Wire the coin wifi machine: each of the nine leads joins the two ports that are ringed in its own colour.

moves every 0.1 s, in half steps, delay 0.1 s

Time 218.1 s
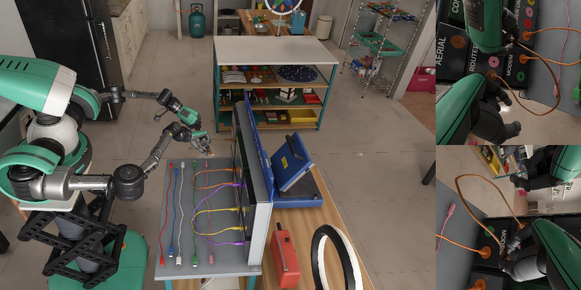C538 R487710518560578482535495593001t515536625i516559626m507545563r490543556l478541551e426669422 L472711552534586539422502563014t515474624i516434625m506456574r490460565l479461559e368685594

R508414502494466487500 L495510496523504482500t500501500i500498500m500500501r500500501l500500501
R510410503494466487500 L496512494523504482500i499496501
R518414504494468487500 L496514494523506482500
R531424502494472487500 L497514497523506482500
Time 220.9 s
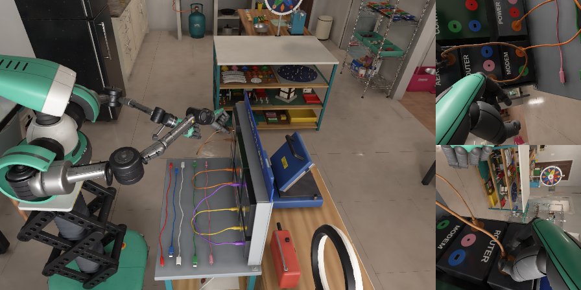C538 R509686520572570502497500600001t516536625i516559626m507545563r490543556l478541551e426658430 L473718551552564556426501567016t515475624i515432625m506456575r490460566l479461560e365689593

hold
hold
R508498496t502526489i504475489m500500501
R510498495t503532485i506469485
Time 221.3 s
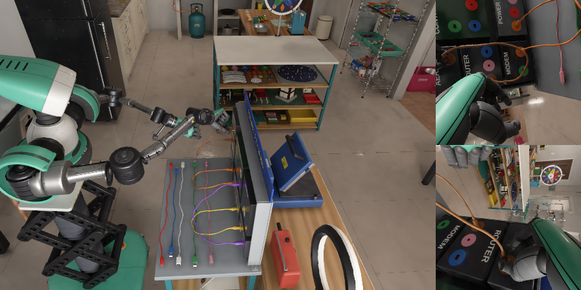C538 R509686520572570502498500600001t516537625i517559626m507545563r490543556l478541551e426658430 L473718551552565556426501567016t515475624i515432625m506456575r490460566l479461560e366689593

R514500496
R516502495i505469484
R517504493m500500499
R518502491
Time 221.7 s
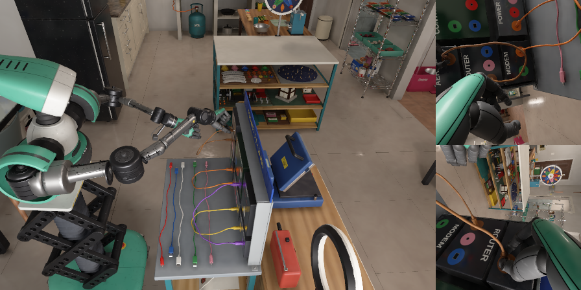C538 R510686520571570502497500600000t516537625i516559625m507545563r490543556l478541551e425658431 L473718551552564556426501567016t515475624i515432625m506456575r490460566l479461560e365689593

R520504490
R525506489
R527506488
R528506486
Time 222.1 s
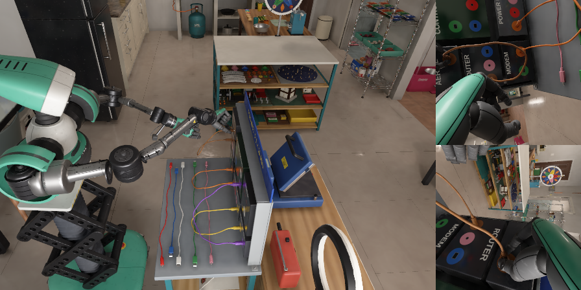C538 R512686520572570502497500600000t516537625i516559625m507545563r490543556l478541551e425659433 L473718551552564556426501567016t515475624i515432625m506456575r490460566l479461560e365689593

R525506489
R523504488
hold
hold
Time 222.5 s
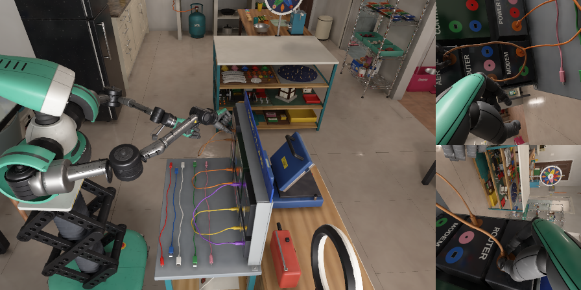C538 R512686520571570503497500600000t517537625i516559625m507545562r490543556l478541551e425659434 L473718551552564556426501567016t515475624i515432625m506456575r490460566l479461560e365689593

hold
R511502493500500500500
R501500498t501525490i504476490
R498500499t500509497i501492497
Rt501500500i499500500
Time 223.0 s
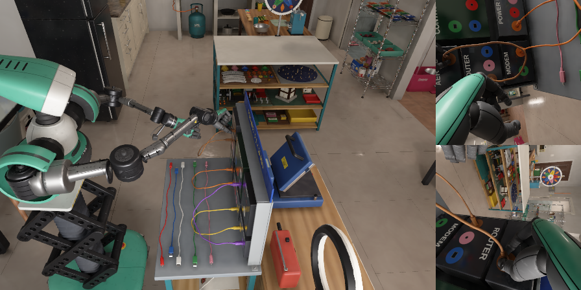C538 R512686520571570503497499600000t517536625i517559626m507545562r490543556l478541551e425659432 L474718551552565556426501568016t515475624i515432625m506456575r490460566l479461560e366689593

R499500497t500499500i499501500
R496496499t500498500i499501500 L496500501t500498500i500502500
R484488497t501498499i500501499 L488502498501498498500i500501500
R468478494t500493499i499505499m500500502r500499501l500499501 L478502495501496498500t501493499i501506499m500500498r500500498l500500498
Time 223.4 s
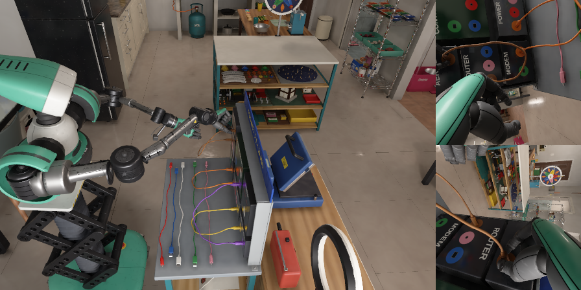C538 R511685520571570503497500600005t517534625i515562626m507545562r490543556l478541551e426658431 L473719551552564556426501567015t515474624i515433625m506456575r490460566l479461560e365689594

R446466486500506500500t499491500i500509500r500498504l500499504 L471506491500494500500t500501500i500500501m500501500r500500499l501500500
R428456476500512500500i499506500m500499507l500499503e501456431 L470510490500492500500t500496499i500505499m500500499l500500499
R419454465500518500500i500502500m500499504r500497504l501499506e497454425 L470512490500490500500t499501501i499500501m500500501r500500501l500500501
R416454456500522500500t499502500i500497500m499499509r500499507l501499506e493458430 L468516489500488500500t500496500i500504499
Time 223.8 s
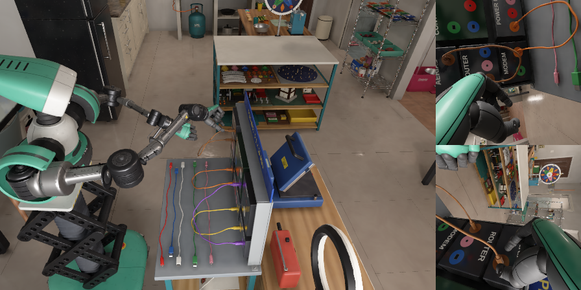C538 R499678516572570499503499600016t516526625i515569625m507544567r490541560l478540554e426651417 L467720550550564559423501564010t516471624i515436625m506457574r490460565l479461559e363689594

R417460446500524500500t499508499i501496500r500500505l501499504e489460436 L466520489500488500500t500501501i500498501
R424460437500526500500t500517496i502487497m500500502r500501501l501500500 L466522487501488498500t500501500i500499500
R429468428498526499500t500504499i500497499m500500501r500500501l501500500 L467526485501486498500
R434478419498528499500t500495501i499502501m500500501r500500501l500500501 L472530482500484500500
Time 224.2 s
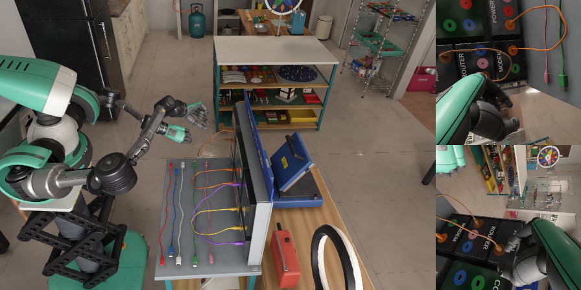C538 R482669504571569486520499598000t516536623i516560624m506543573r490540565l479539559e423644403 L460725547545564563418502557010t515471624i515435626m506456574r490460566l478461560e361693593

R447492411498530499500l500500501 L481534481500486500500
R460502403498530499500 L488538479500486500500
R472514400497530501500e475496435 L492542480500484500500
R481522397498530499500e474502439 L493542483501484498500
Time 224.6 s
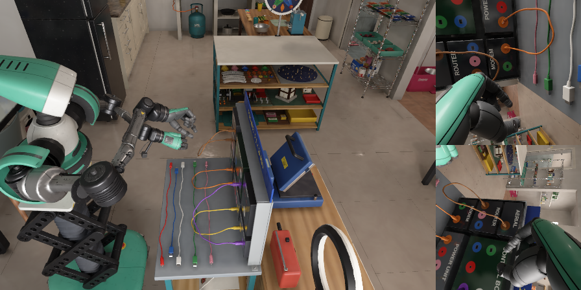C538 R472668484568568472539498592011t515529625i515565626m506543574r490540566l479539560e419642389 L456732543537564567412502547011t515471624i515435625m506456574r490460566l478461560e362703587

R491532398498532499500e474508443 L496542486501484498500
R499538399498532499500 L498544487500484500500
R504544403498532499500 L502544488500486500500
R506550405498532499500 L508540490501486498500
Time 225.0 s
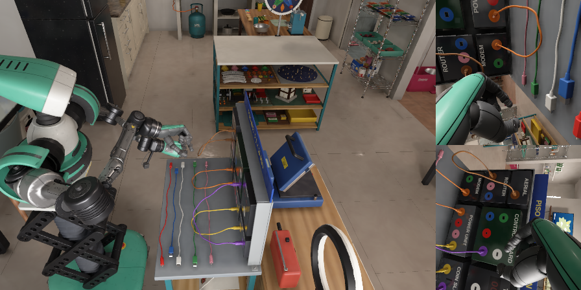C538 R470675462561567458559498581011t515528625i515565626m506543574r490540566l479539560e413645377 L455742541529564571407503536011t515471624i515435625m506456574r490460566l478461560e364711580

R504556409498532499500 L521534492499484497500e522526465
R505562413498530499500 L533526494498484499500
R506568418498530499500 L543516497500484500500
R506574424498530499500e486528479 L545510498500486500500
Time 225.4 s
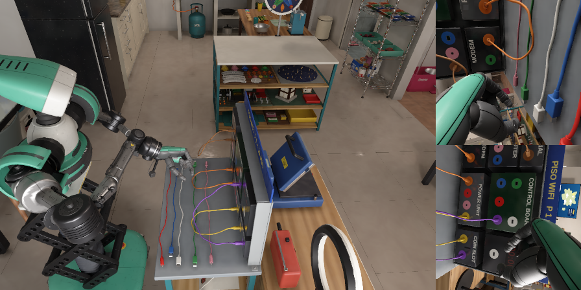C538 R471687442551566445575498566011t515528625i515565626m506543574r490540566l479539560e409652369 L460748539522564574403504525011t515471624i515435625m506456574r490460566l478461560e369716572

R506580430499530497500e489526482 L544504500501486498500
R505586434499530497500e494532492 L546502502499486497500
R504590442499530497500e501538498 L544500502499488497500
R505592447499530497500e505538504 L542498501499488497500
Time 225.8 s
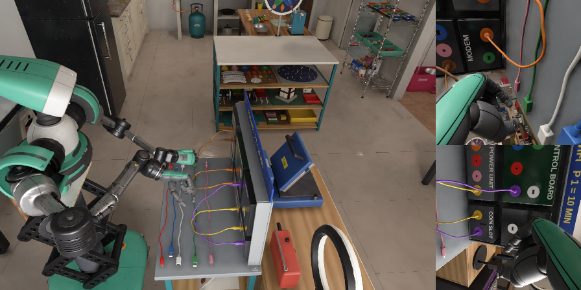C538 R472705427538565435588497548011t515528625i515565626m506543574r490540566l479539560e407659367 L470749540514564575401505514011t515471624i515435625m506456574r490460566l478461560e377718564

R507596452500528500500e510538509 L538502500500490500500
R513594454500526500500 L537500502500490500500
R519596456499526497500 L534500500500492500500
R528594459499526497500 L531500502501492498500
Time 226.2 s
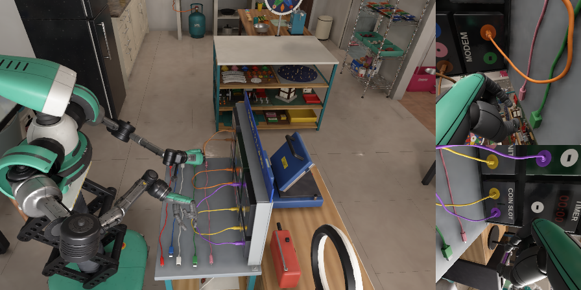C538 R474725417524565428596496528011t515528625i515565626m506543574r490540566l479539560e409668369 L477750540508564576400505507011t515471624i515435625m506456574r490460566l478461560e384719558

R545584471501524498500 L527502500501492498500
R562572484501522498500e533532553 L525502502498494499500
R566558496501518498500 L523504501498496499500
R561546501499514497500 L520504502
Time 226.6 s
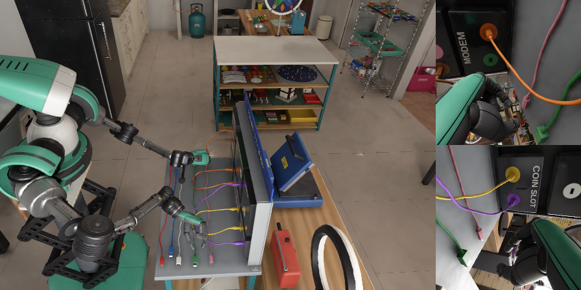C538 R484743411512565425599495511011t515528625i515565626m506543574r490540566l479539560e415675380 L483750540504565576400505501011t515471624i515435625m506456574r490460566l478461560e388718553

R546538502501508498500 L515504501500498500500
R530532504501504498500 L511502499
R514518502 L506502500
R506504502500500500500
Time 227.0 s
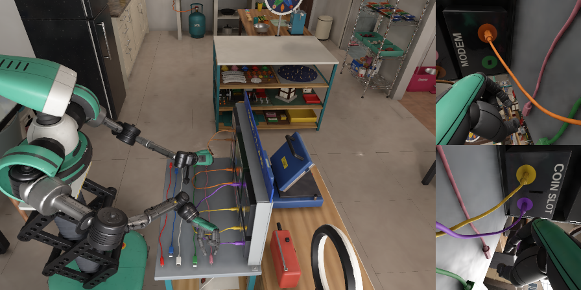C538 R493751411507564424600494504011t515528625i515565626m506543574r490540566l479539560e418680387 L486751540503564576400505500011t515471624i515435625m506456574r490460566l478461560e390718551

L500500500
hold
R498500499
R498508499 L499508502
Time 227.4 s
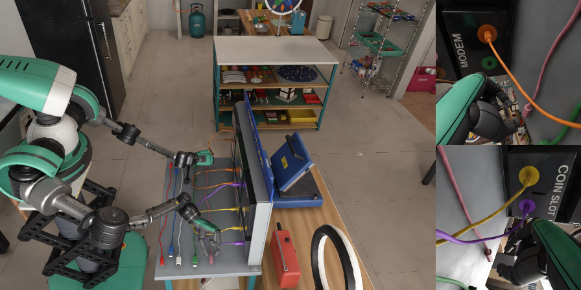C538 R493751411507564424600494505011t515528625i515565626m506543574r490540566l479539560e418680387 L486752540503564576400505500011t515471624i515435625m506456574r490460566l478461560e390718551

R497518501 L497518501501498498500
R497524501 L497524501
R497526501 L500526500
R500522500 L500522500
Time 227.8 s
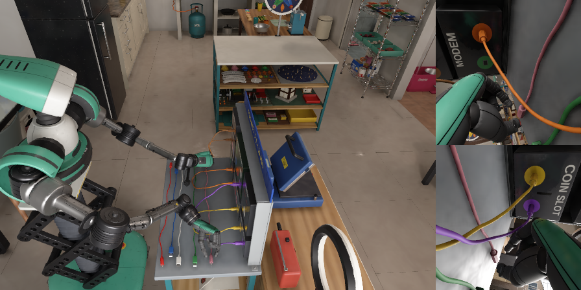C538 R493755411507564424600494504011t515528625i515565626m506543574r490540566l479539560e418683389 L486755541503564577400506499011t515471624i515435625m506456574r490460566l478461560e389719550

R500518500t500504500i500496500 L500518500t500497500i500503500
R500510500t500506500i501493500 L499512502t500495500i500505500
R500506500 L500506500
R500504500502500501500t501506500i501493500 Lt501496500i500505500
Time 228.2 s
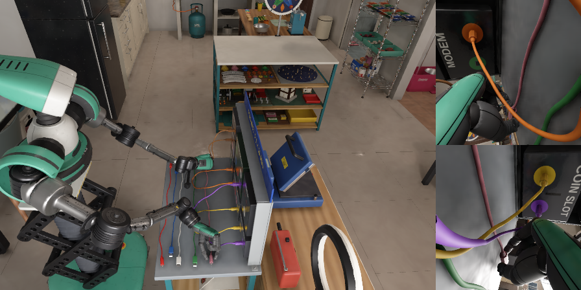C538 R493758411507564424600494505006t514532625i516561626m506543574r490540566l479539560e418684390 L486759541503564577400506499006t514469624i515439626m506456574r490460566l478461560e389719550

Rt501506500 Lt502495500i501505500
Rt501504499i500495499 Lt502495500i501505500
R500502500500500500500t502510497i501489496m500500499r500500499l500500499 Lt502497499i501504499
Rt503515495i503484494m500500497r500500497l500500497 Lt502491498i501510497m500500498r500500499l501500499
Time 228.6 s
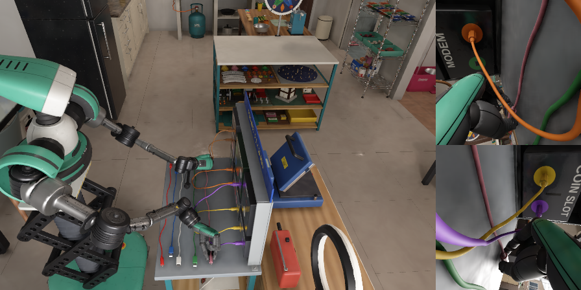C538 R493758412507565424600494505003t513534625i516559627m506543574r490540566l479539560e418684390 L486759540503564577400506499003t513467625i516441626m506456574r490460566l478461560e389719550

Rt503517495i503483494l501500497 Lt503486496i502515495m500500497r500500497l501500497
R498502499m500500497r500500497 Lt503484495i503516494m500500497
Rm500500497r500500497l501501497 Lm500500497r500500497l501500497
R498498499t503518494i503482493m500500497 L498500499t503484495i503516494m500500497r500500497l501500497
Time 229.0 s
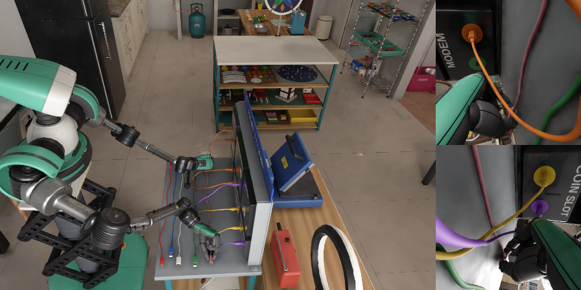C538 R493758412507565424600494505001t514535625i516558626m506543571r490540562l479539557e418684390 L486759540503564577400506499002t513466625i516443626m506456571r490460563l479461557e389719550

R496482501500498500500t503519494i503480493m500500497r500500497l500500498e501482490 L491486495500502500500t503483494i503517493m500500497
R491460503500494500500t503516495i503482494m500500497r500501497l500500498 L480470489500506500500m500500497r500500497l500500498
R470442513500486500500t502512497i502487496m500500497l500500498 L461462479500514500500t503485495i502515494m500500497r500500497l500500498
R446442522499476502500t502510497i502489496m500500497r500501498l500501498 L441464468502524501500t502490497i501510496m500500497l500500498
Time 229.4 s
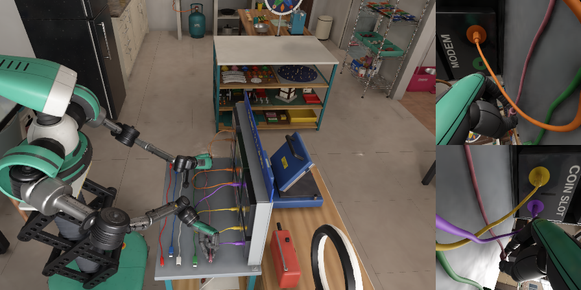C538 R491753412510565424600494508001t514534625i516557626m506544567r490540559l479540554e417679385 L484755539506564576400506503001t514466624i517443626m506456568r490460560l479461554e386720553

R424456528499468502500t502512497i502488496r500501499 L431466465502532501500i501510497m500500497r500499498l500499498e454498558
R414474533499464502500t502514496i502487496m500501498r500501499l500501499 L433462466501534503500t502489497i501511496m500500497
R414486539499464502500t502515495i502485495m500501498l500501499e474482458 L448452473501536503500t503487497i502513496m500499498l500499499
R419492543499464502500t503516495i503483494r499501499e480486470 L462440481501536503500t502485496i502515495m500499498r499499499l500499499
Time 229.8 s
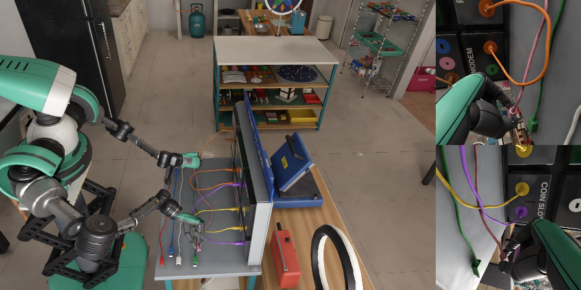C538 R476745419527565429595495531002t514534625i516558627m506544564r490542557l478541552e411674373 L471747531523564574404506526002t514466624i516443626m507456564r491459558l479460552e377718565

R426494552499462502500t503518494i504482493e487492483 L476434490501536503500t503484495i503516494
R436498559499462502500t503519493i504480492r499501499 L487432494501534503500t503482494i503518493r499499499l500499499
R453496567499464502500r500501499 L494428498500534500500r500499499
R468496572497464501500t503517495i499483494 L498430499500536500500r500498499l500499500
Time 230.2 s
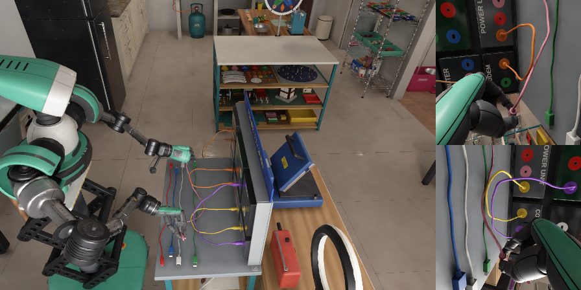C538 R462744430545565438583495556001t513535625i521557627m506545563r490542556l478542551e409673371 L467733529541563566413504550002t514466625i517443626m507455563r490458557l478459551e373710577

R484496575497464501500t505511497i496488495e518494521 L498430499501536503500t502487496i501513495
R499498575499462502500t507509498i497489496e520490523 L498432499501534503500t502486496i502514495
R516496573501462503500r500500501e517488520 L499432497499534502500t502484495i502516494
R531496567501464503500t505513497i502488496e515488518 L503432497499536502500t503482494i503517493
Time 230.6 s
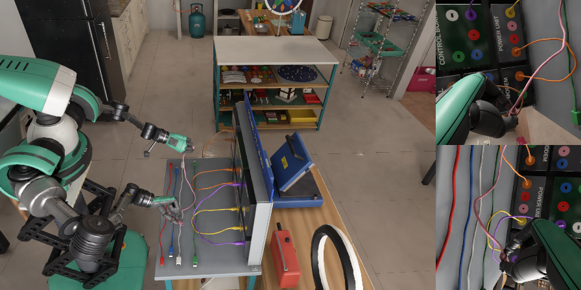C538 R460743447560564452565497576003t514534625i516557626m506545563r490543556l478542551e413672376 L467718528556563554429503571002t514466625i516443626m507455563r490457556l478458551e372699586

R546496559500464500500t502515495i502486495e514482515 L516440495501536503500
R557498552500462500500t501517495i503485495r500500499e512480514 L535452497501536503500
R566496543500462500500t501518494i503483494 L555468499499536502500
R573498534501462503500t501519494i503481493 L565484502499536502500
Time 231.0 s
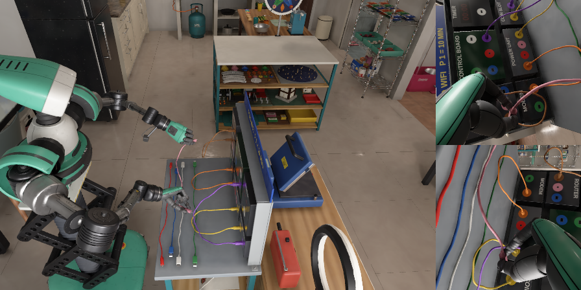C538 R470742460570564469542498591002t516534625i516557627m506545563r490543556l478542551e416668379 L472707526568563538451501587002t514466625i516443626m507455563r490457556l478458551e373690590

R581498530501462503500t502519493i503480492 L571498502500536500500
R586500528501462503500 L575508503500536500500
R589502525500464500500e517488531 L576518506499534502500
R588502520500466500500 L576524506499534502500
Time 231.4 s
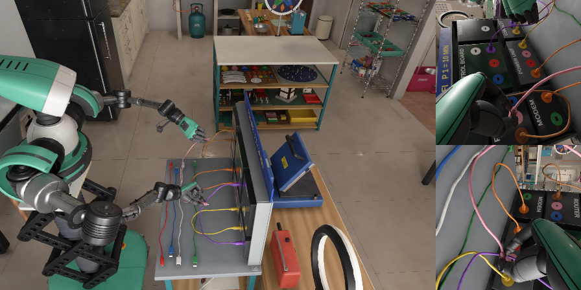C538 R487742468575565488516499599002t515534625i517557627m506545563r490543556l478542551e419666384 L488707526575563519475501597002t514466625i516443626m507455563r490457556l478458551e381689588

R582504514500470500500 L568528503500530500500
R571506508502478501500 L558528502501524498500
R555506505502488501500 L544526502500514500500
R543504504 L531522502t502487496i502513496
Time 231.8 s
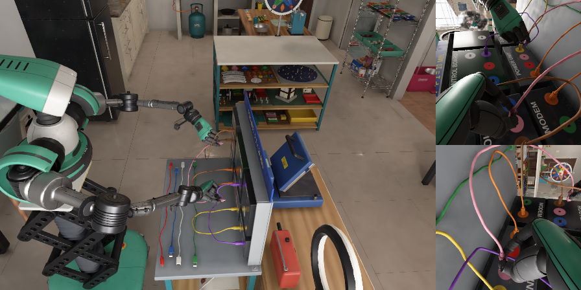C538 R504744471576565503497499600002t515534625i517557627m506545563r490543556l478542551e422667392 L502713527577564504494501600002t514466625i516443626m507455563r490457556l478458551e390692580

R525502502t502515496i501485495 L516514501t501491497i501509497
R506500500500500500500t501511497i500489496 Lm500500501
Lr500500501
Rm500500501r500500501 Ll501501501
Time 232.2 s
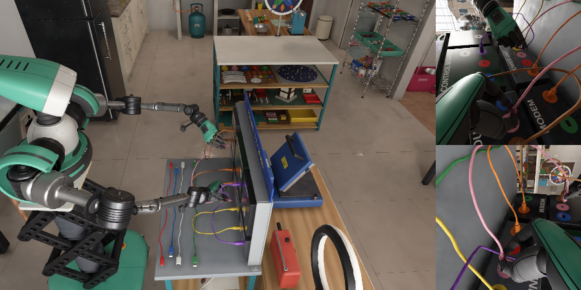C538 R508744472576565504496499600002t514534625i516557627m506545563r490543556l478542551e423668395 L505715527577564504495501600003t514467625i516443626m507455563r490457556l478458551e392692579

hold
R500500500
R504500501 L504500499502500501500
R512500502497500501500 L511498497501500503500
R516500501 L516498497501500504500
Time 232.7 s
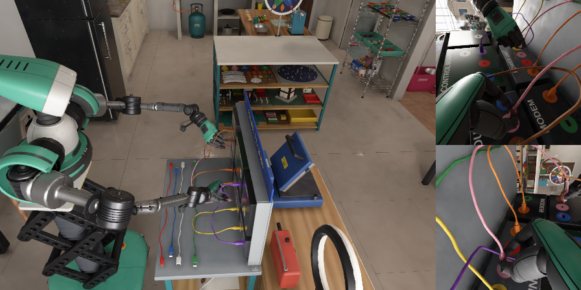C538 R508744472575566504496499600002t514534625i516558626m506545564r490543557l478542551e424668396 L506715527576564504495500600003t514467625i516443626m507455563r490457557l479459552e393692578

R515500501 L513498498
R511502499 L511500499
R509498499 L508498501
R508498501 L508498501
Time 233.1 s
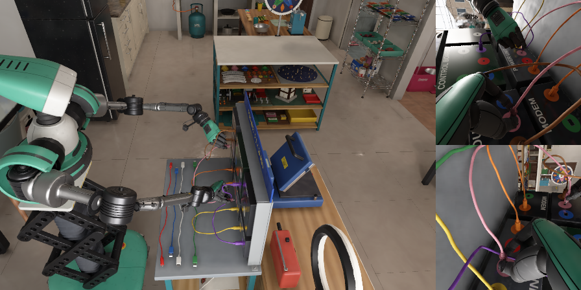C538 R512744472575566503496500600002t514534625i516558626m506545564r490543557l478542551e424668398 L509715527575566504495500600003t514467625i516443626m507455563r490457557l479459552e395692576

R508498501 L508498501
R508500501 L508500501
R509500499 L508500501
R509500499t501513496i502487496 L508500501t502488497i502511497
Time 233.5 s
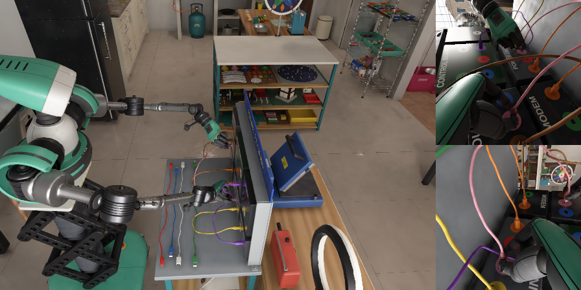C538 R513744472575566503496500600002t515534625i516557626m506545564r490543557l478542551e425668400 L510715527575566504495500600003t515467625i516443626m507455563r490457557l479459552e396692575

Rt501515495i502486495r500500499 Lt501486496i502512496r500500499
Rt502516495i503484494m500500499 Lt501485496i502514495l500499499
Rt502517495i503482494 Lt501484495i503516494
Rt502519494i504481493 Lt501483494i503517493m500500499
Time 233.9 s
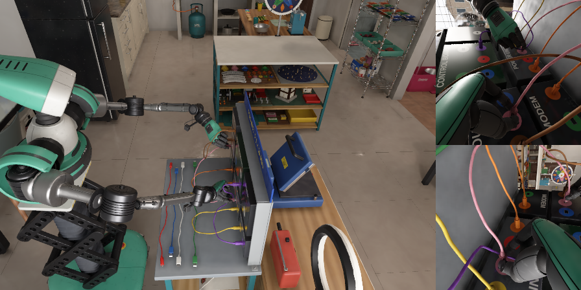C538 R513744472575566503496500600002t515534625i516557626m506545564r490543556l478542551e425668400 L510715526575566504495500600002t516466625i516443626m507455563r490457556l478458551e397692574

R507500498t503527489i505473488 L508500502t502474490i505525489m500501500
R509500497t503534485i505467483 L509500505t503468486i506531484
R512500495t504534484i504466482 L513500506m499500500
R516500495 L517502506t502468485m500499499
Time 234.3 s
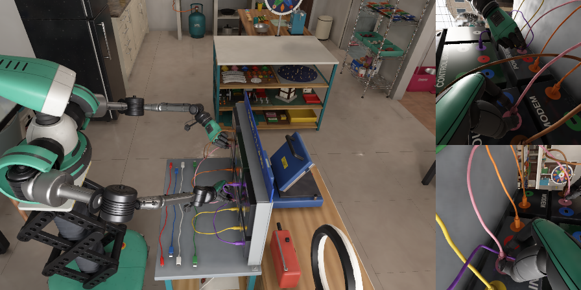C538 R513744472575566503496500600000t514535625i517557627m506545563r490543556l478542551e425669400 L510715527575566504495500600001t516466625i516444626m507456563r490457556l478458551e397692574

R519502494 L517502506
R521502492 L519504506
R524502491 L521506507
R528502492 L525506506
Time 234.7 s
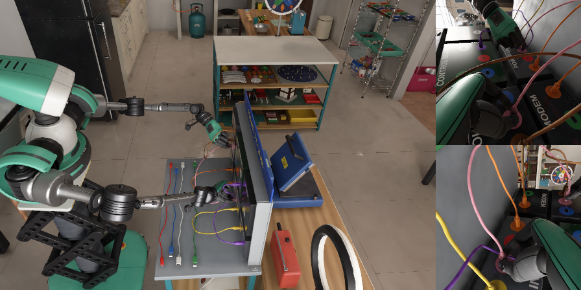C538 R514744472575566504495500600000t514536625i516557627m506545563r490543556l478542551e425669401 L511715527575566504495500600001t516465624i516443626m507455562r490457556l478458551e398692573

R530502491 L527506507
R531504489 L527508509
R527504488 L523506507
R528504490 L525506506
